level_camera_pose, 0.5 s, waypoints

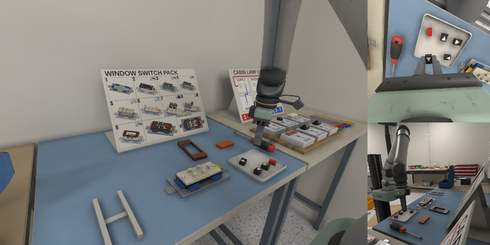R 270 271 576, 0 100 1, -48 1 -88, 17. Camera 346, 2 36 93, 100 -6 0
R568568394500600501452501412017

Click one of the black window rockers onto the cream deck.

R540567379500600501506501400000
